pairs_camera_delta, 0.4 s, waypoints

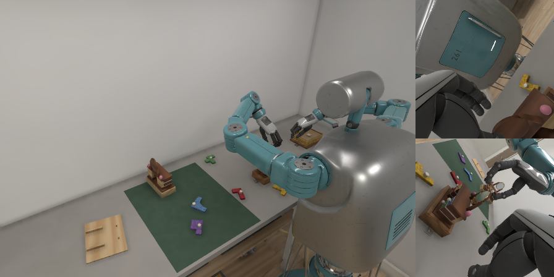R 448 -12 1380, -31 68 66, -90 1 -44, 10, tips 15 29 125, 15 65 126, 7 43 74. L 295 22 1262, 28 76 59, -57 -37 74, 40, tips 15 -20 125, 21 -75 125, 4 -75 125. Base. Camera 844, 1 -86 -51

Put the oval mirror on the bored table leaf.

R: position x=+0 y=+0 z=+0 grip=+1 thumb thumb_x=+0 thumb_y=+0 thumb_z=+0 index index_x=+0 index_y=-1 index_z=+0 middle middle_x=+0 middle_y=+0 middle_z=+0 | L: position x=-3 y=+9 z=-80 rotation rx=-0.1 ry=+0.0 rz=+0.0 grip=+10 thumb thumb_x=+0 thumb_y=+6 thumb_z=-1 index index_x=+1 index_y=-5 index_z=+0 middle middle_x=+0 middle_y=-5 middle_z=+0 | base forward=+0 left=+0 turn_left=+0.0
